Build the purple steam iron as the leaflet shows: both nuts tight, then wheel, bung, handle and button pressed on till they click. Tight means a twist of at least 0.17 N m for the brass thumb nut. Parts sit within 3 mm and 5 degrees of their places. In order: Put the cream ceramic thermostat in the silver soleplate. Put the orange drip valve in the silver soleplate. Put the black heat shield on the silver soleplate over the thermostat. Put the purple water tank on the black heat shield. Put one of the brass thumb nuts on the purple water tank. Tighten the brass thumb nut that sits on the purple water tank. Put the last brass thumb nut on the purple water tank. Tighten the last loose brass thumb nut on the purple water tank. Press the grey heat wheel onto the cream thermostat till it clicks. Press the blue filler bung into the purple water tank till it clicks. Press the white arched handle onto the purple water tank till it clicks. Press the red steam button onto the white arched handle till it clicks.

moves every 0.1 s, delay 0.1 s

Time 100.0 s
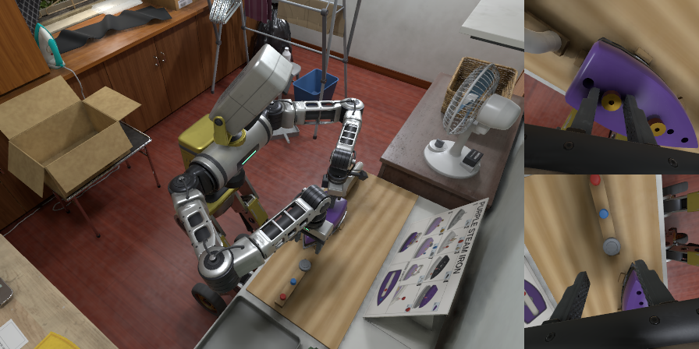C548 R531728383500600500419500559060e473685342 L559747438500600500498500400032e580698507

L500500500500440500500
L500500500500439500500
L500500500500439500500e501497501
L500500500500440500500
L500500500500440500500
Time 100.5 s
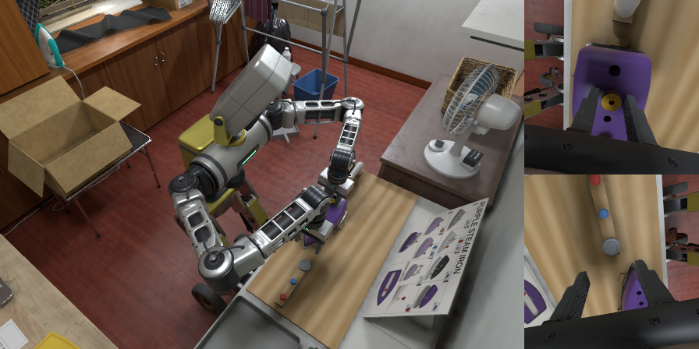C548 R531728383500600500419500559060e473686342 L559747438500600500593500464032e580697507

L500500500500439500500
L500500500500439500500
L500500500500439500500e501497500
L500500500500439501500
L500500500500439501500
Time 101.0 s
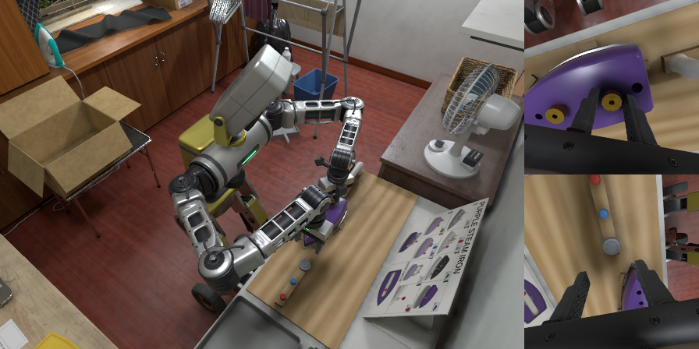C548 R531728383500600500419500559060e473685342 L559746438500600500580500560032e580697507

L500500500500440500500
L500500500500440500500e501498500
L499500500500439500500
L500500500500439500500
L500500500500440500500
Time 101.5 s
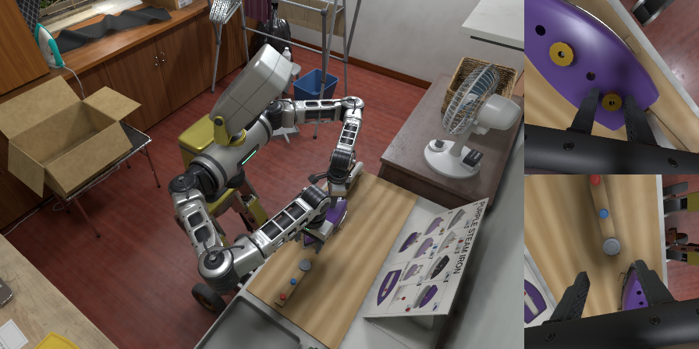C548 R531728383500600500419500559060e473685342 L559747438500600500481500598032e580697507

Re500501500 L500500500500444500500e500497501
L500500500500464500500
L500500500500486500500
L500500500
hold
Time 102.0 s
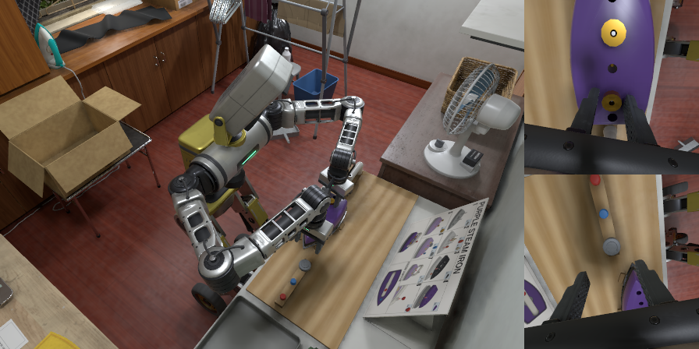C548 R531728383500600500419500559060e473686342 L559747438500600500433500574032e580696507

L500500500500502500483
L500500500500512500500
L500500500500525500500
L500500500500541500500
L500500500500553500493
